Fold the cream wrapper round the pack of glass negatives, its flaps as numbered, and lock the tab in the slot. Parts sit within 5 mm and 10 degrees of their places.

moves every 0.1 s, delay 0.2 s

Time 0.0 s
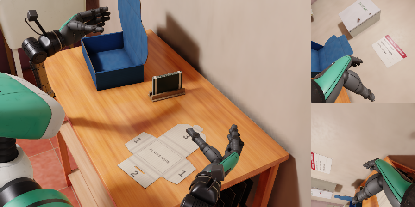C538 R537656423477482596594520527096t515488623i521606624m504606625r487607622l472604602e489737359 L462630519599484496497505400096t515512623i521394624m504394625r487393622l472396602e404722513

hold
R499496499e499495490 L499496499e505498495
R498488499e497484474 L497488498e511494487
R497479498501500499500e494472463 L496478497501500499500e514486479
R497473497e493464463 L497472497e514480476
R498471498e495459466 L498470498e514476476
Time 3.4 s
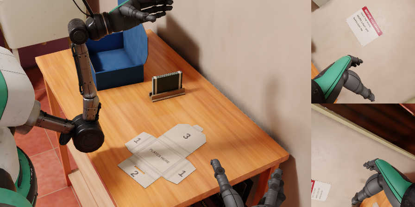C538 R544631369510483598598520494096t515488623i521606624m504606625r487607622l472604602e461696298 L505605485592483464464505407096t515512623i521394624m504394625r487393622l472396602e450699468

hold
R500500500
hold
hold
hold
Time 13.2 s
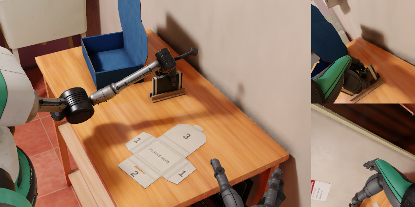C538 R544631369510482598598520494096t515488623i521606624m504606625r487607622l472604602e461696298 L519711556522596517525511404031t515476624i521430625m504431626r487431621l472429609e439694495

L500499499
L500499498
L501500498
L501500498
L499501498499500502500
L496503498498499507500
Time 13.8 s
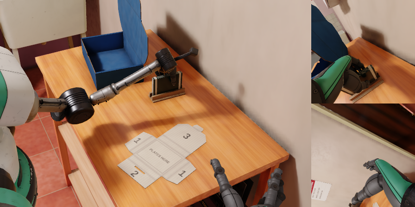C538 R544631369510482598598520494096t515488623i521606624m504606625r487607622l472604602e461696298 L519711556522596517525511404030t515476624i521430625m504431626r487430621l472428609e439694495

L494506499496499511500
L493506499496499512500
L494505499497499509500
L497503499499499505500
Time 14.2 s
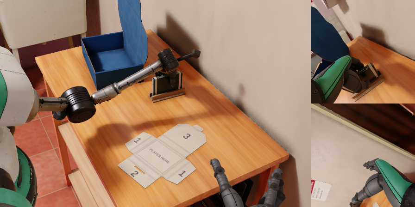C538 R544631369510482598598520494096t515488623i521606624m504606625r487607622l472604602e461696298 L518712555514598514525510404030t515476624i521430625m504431626r487430621l472428609e441692495

hold
hold
Lt500496500i500504500m500506500r500504500l500505500
hold
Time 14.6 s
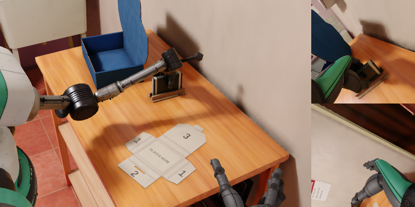C538 R544631369510482598598520494096t515488623i521606624m504606625r487607622l472604602e461696298 L516714554505599511525510404030t515476624i521430625m504431626r487430621l472428609e443690494

Lt500496500i500504500m500506499r500504500l500506500
Lt500497500i500504500m500506499r500504500l500506500
Lt500497500i501504500m500505500r500504500l500506500
Lt500497500i501505500m500504500r500504500l500506500
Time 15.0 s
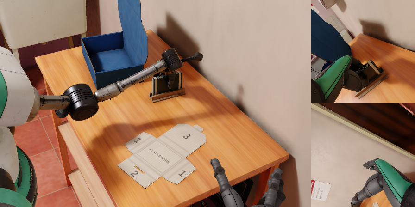C538 R544631369510482598598520494096t515488623i521606624m504606625r487607622l472604602e461696298 L516714554505599512525510404021t515472624i520435625m504437625r487435621l472434609e443690494

Lt500496500i500505500m500504500r500504500l500506500
Lt499501500i500505500m500505500r500504500l500506500
Lt500499500i500501500m501500500r500506500l500503500
Lt501482494i499508497m501503498r500505500
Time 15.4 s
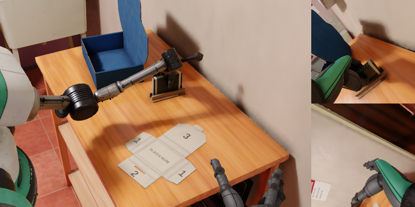C538 R544631369510482598598520494096t515488623i521606624m504606625r487607622l472604602e461696298 L516714554505599512525510404014t515470624i521440626m504442625r487440621l472442610e443690494

Lt504465485i499515493m501507496
Lt506457477i499522490m500512494
Lt505460478i499522489r501507497
Lt505460478i501525489m501514493l500501500
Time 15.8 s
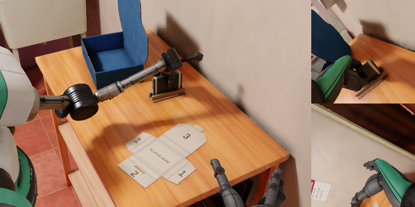C538 R544631369510482598598520494096t515488623i521606624m504606625r487607622l472604602e461696298 L516714554505599511525510404010t516467624i521441625m505442625r487444622l472444610e443690494

hold
Li502526488
hold
hold
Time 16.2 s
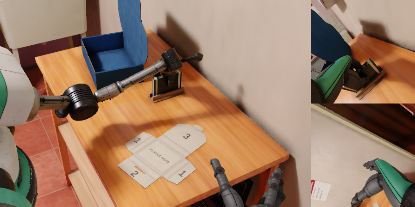C538 R544631369510482598598520494096t515488623i521606624m504606625r487607622l472604602e461696298 L516714554505599512525510404009t517466624i519441625m506443625r487446621l472445610e442690494

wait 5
Lt502460478i500525488
L500497500
L500493500
L500486500
L499477499
L499476499
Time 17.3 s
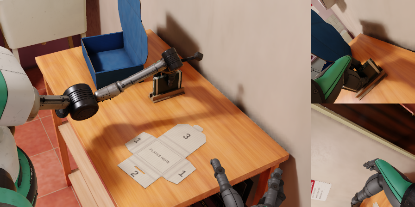C538 R544631369510482598598520494096t515488623i521606624m504606625r487607622l472604602e461696298 L516713554505599511525510404009t517466624i520441625m506443625r488446621l472445610e443690494

L499485500
L500494500
L500498500
hold
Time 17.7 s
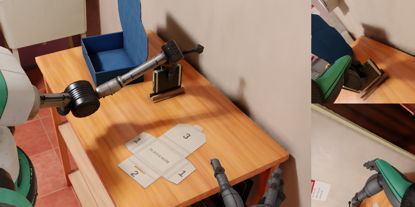C538 R544631369510482598598520494096t515488623i521606624m504606625r487607622l472604602e461696298 L516706554505599512525510404009t517466624i520441625m506443625r488446621l472445610e444687495

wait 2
Rt500499500i500502500
Rt500493497i500508496m500504498r500502499
Rt500485492i500518490m500513493r500509495l500505497
Rt501481488i500521485m500516489r500517489l499509494 Lt501460478m499514493
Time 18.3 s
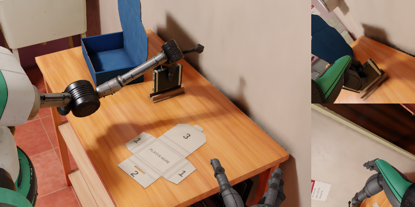C538 R544631369510482598598520494096t515488623i521606624m504606625r487607622l472604602e461696298 L516706554505599512525510404009t517466624i520441625m506443625r488446621l472445610e444687495

Rt498484488i500517487m500515488r500518487l498516486
Rt499490491i500510490m500511491r500511491l498516485
Rt500495495i500504495m500508494r500508493
Rt501498497r500505496 Lm501512494
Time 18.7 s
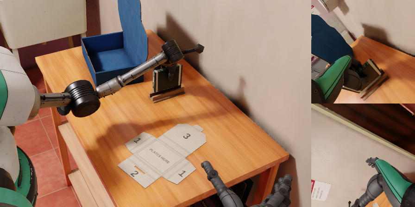C538 R544631369510482598598520494096t515468612i521625612m504622615r487623612l471613596e461696298 L516706554505599512525510404009t517466624i520441625m504443625r488446621l472445610e444687495

Rm500502498l499503497
hold
R499498501502499501500
R497496504505497502500
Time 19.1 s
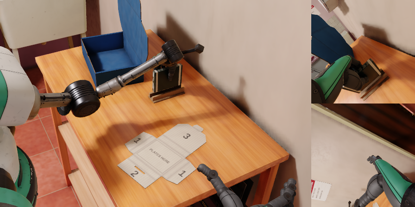C538 R544631369510482598598520494096t515464606i521629607m504630609r487631605l470624585e461696298 L516706554505599512525510404009t517466624i520441625m504443625r488446621l472445610e444687495

R496494508508495503500e502501503
R495491510511493504500e503501503
R493488512515490506500e505501504 Lt500460478m500513493
R492486513518488508500e506503507
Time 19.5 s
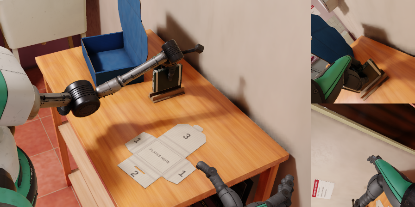C538 R543630371506477597597523499096t515464606i521629607m504630608r487631605l469624585e461697299 L516706554505599512525510404009t517466624i520441625m505443625r488446621l472445610e444687495

R493483514521486510500e507503509
R493480514524484513500e508503510
R493479514526483515500e509503511
R495478512528481518500e510503512
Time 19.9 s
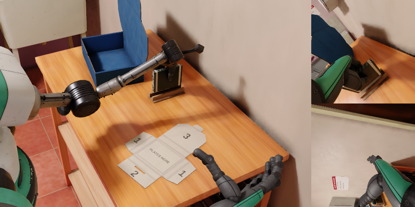C538 R540623376495453588592531522096t515464606i521629607m504630608r487631605l469624585e464697301 L516706554505599512525510404009t516466624i520441625m503443625r487446621l472445610e444687495

R498477511530479521500e511502513
R502479510531478524500e512502515
R507481509532476527500e512501516
R513485510532475530500e513500517
